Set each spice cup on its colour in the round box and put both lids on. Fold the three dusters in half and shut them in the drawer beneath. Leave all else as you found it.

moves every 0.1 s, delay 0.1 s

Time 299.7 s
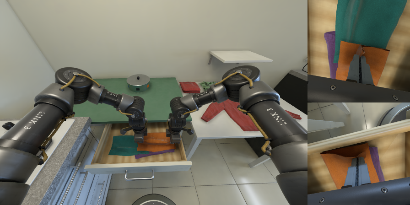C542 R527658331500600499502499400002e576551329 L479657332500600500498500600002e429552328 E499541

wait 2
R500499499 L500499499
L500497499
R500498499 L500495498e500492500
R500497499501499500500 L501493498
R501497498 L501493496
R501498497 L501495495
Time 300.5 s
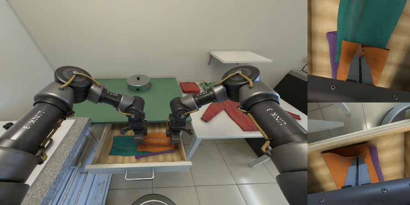C542 R527658330500600500503500400002e576551329 L479655331500600500498500600002e429550328 E499541

R501497497 L501496494
R501498497 L501497493
R501499497 L500498494
L500499496
hold
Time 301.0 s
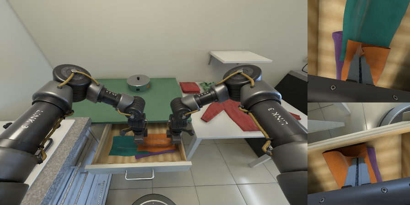C542 R528657329500600500503500400002e576550329 L479654328500600500498500600002e429549327 E499541

hold
hold
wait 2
R500500499499500500500 L500500499499499500500
R500500499498500500500 L500500499498499500500
R500500500497500500500 L500500500496500500500
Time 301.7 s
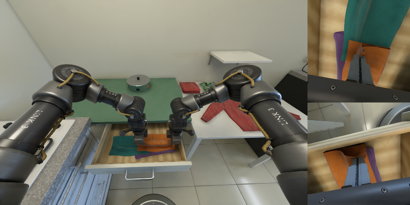C542 R528657329500600499503499400002e577550329 L479654328500600499497501600002e429549327 E499541

R500500500497500500500 L500500500494500499500
R500501500496500500500 L500501499493500499500
R500501500495500500500 L500501499492500500500
R500501500494500499500 L500501500491500500500
R500500500494500499500 L500500500491500500500
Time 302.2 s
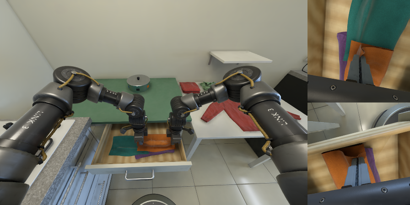C542 R528658329500600492503492400002e577551329 L479654327500599487497513599002e429551328 E499541

R500500500494501500500 L500500499492500500500
R499500500495501500500 L500500499492500500500
R500501500495500500500 L500501499492500500500
R500501500495500500500 L501501499492500500500
R500501500495500500500 L500500500492500499500
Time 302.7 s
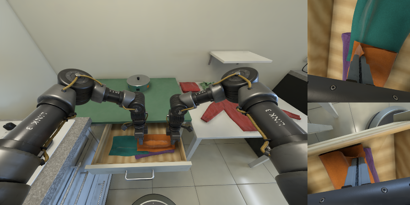C542 R528658329500598482502482402002e575552329 L479654327500596472498528596002e430553328 E499541

R500501500495500500500 L500499500493500499500
L500499500495500500500
R500500500498500500500 L500500499497500500500
L500500499498500500500
hold
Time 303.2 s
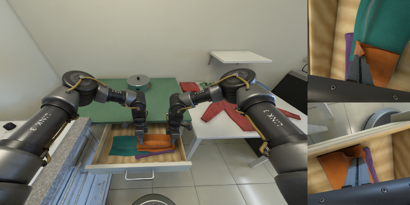C542 R528658329500597476502476403002e575553329 L479654327501593463498537593002e432555328 E499541

hold
hold
R500501500 L500502500
R500502500 L500503500
R500503500 L500505500
R501504500 L500506501
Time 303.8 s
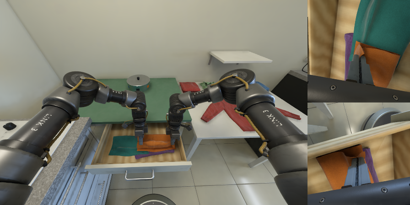C542 R528659329500597476502476403002e574554329 L479655327501593463498537593002e432555328 E499541

R501505501 L500507501501500500500
R501506501 L500506501503500500500
R500506501501500500500 L500505502504500500500
R500505501503500500500 L500504502506500500500
R500505501504500500500 L500504502507500501500
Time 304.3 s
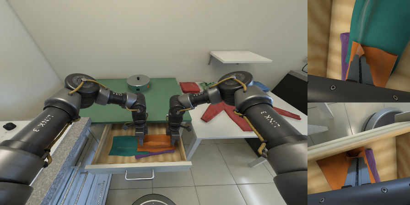C542 R528662329500597477502477403002e574556329 L480658328501594467498533594002e432557328 E499541

R501505502504500500500 L500504502507500501500
R501504502503500500500 L501503502505500500500
R501502501502500500500 L500502502503500500500
R500501501
L500501500
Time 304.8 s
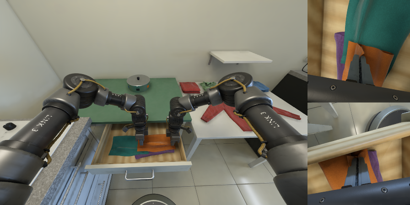C542 R529664330500598482502482402002e575557329 L480660329500597475498525597002e431557328 E499541

hold
L500500500
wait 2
R500497500501500500500 L500498500501500500500e500495501
R500494500 L500495501502500500500e499492501
R500490501502500500500 L499491502503500500500
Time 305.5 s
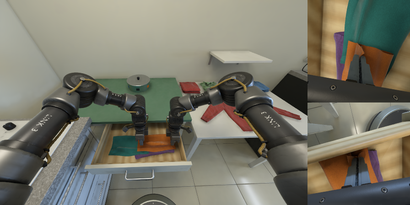C542 R528663330500599483502483401002e575556329 L480659329500597476498524597002e432556328 E499541

R499488502503499500500 L499489503503500500500
R499485503503499500500 L499487504504500500500
R499483504503500500500e501482499 L499485505505500500500
R499482504504500500500 L499485506506500500500
R499483505504500500500 L499486507506500500500
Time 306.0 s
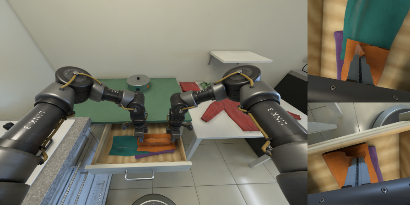C542 R528656332500599488502488401002e576551329 L479653331501599484498516599002e430551328 E499541

R500484507504500500500 L500487510507500500500
R499484510504500500500 L500488512507500500500
R499485512504500500500 L499489514506500501500
R499486513504500500500 L499490514506500501500
R499488514504500500500 L499492515505500500500
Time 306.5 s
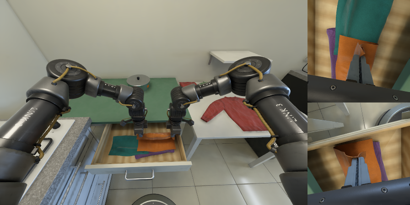C542 R528647337500600496502496400002e577543328 L479647337500600495498505600002e428545327 E499541

R499490516504500500500 L499494515504500500500
R499492517 L499496516503500500500
R499494518 L499498516e504497500
R499496518501500500500 L499498516e504498500
R499497518 L499498516e504499500
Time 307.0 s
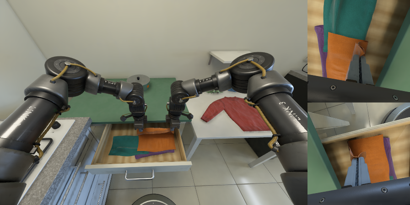C542 R527643345500600500502500400002e576540327 L478645345500600500498500600002e429543327 E499541

R499498516 L499499514e504500500
R499498514 L499499512
R500499510 L499499509
R500499507 L500499507
R500499504
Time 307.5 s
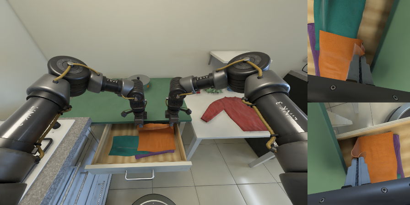C542 R527642352500600500502500400002e573540328 L478644352500600500498500600002e431542327 E499541

L500500501
hold
hold
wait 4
R500501498 L500501498
R500503497 L500502497
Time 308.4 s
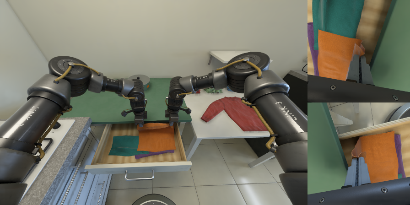C542 R527642353500600500502500400002e573540328 L478644352500600500498500600002e431543327 E499541

R500505495 L500504495
R501507493 L500506494
R501508492 L500508493
R501509491499499500500 L501509491499500500500
R501510490 L501508490
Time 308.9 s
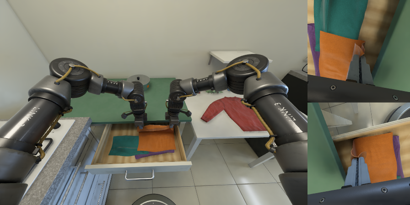C542 R527645350500600500502500400002e574542328 L478646350500600500498500600002e431544327 E499541

R501510489499500500500 L501508490499500500500
R501509489 L500508490498500500500
R501508489498500500500e501502500 L500508489497500500500
R501508489 L500507489497500500500
R500508489498500500500 L500507489497500500500
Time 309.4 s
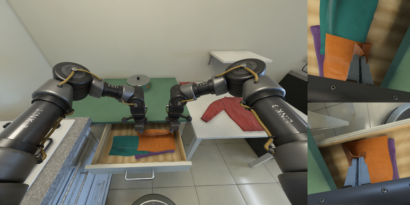C542 R528650345500600498503498400002e575545328 L479651344500600497498503600002e430548327 E499541

R501509488497500500500 L501507489496500500500
R501509488497500500500 L501508489495500500500
R501509488497500500500 L501508489495500500500
R501508488497500500500 L500507489494500500500e502504501
R501508488497500500500 L501506490493500500500
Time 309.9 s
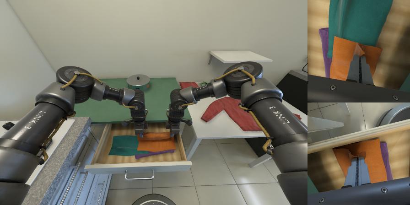C542 R528654339500600493503493400002e575548329 L479654339500599489498511599002e430551328 E499541

R501508488497500499500 L501505490493500500500
R501508489496500499500 L501505491494500500500
R500506491497500500500 L500503493495500499500
R500505493498500500500 L500503494496500500500
R501503495498500500500 L500502496497500500500
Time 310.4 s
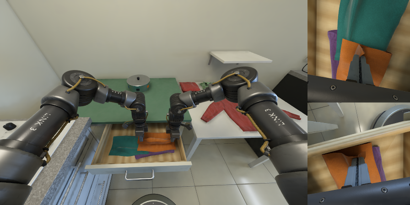C542 R528659333501599487502487401002e575552329 L479658334501598479498521598002e432555328 E499541

R501502497
L500500499
hold
hold
L500500500
R500500500 L500501500
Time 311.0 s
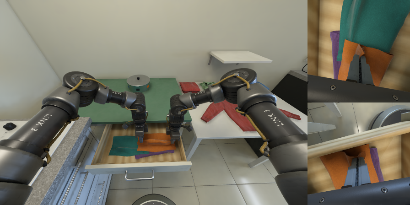C542 R528660332500599486502486401002e575553329 L479658333501597476498524597002e432555328 E499541

R500501500 L500502500
R500502500 L500502500
R500503500 L500503500
R500504500 L500504500
R500505500 L500505500
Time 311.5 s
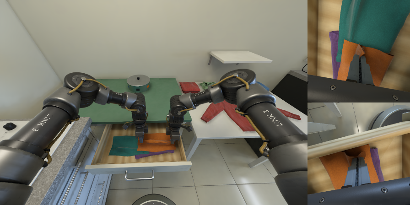C542 R528661332501599486502486401002e575554329 L479660333501597476498524597002e432556328 E499541

R500505500501500500500 L500505500
R500505500 L499505500
R500505500501500500500 L499506500502500500500
R500505500502500500500 L500506500504500500500
R500505500503500500500 L500505500505500500500
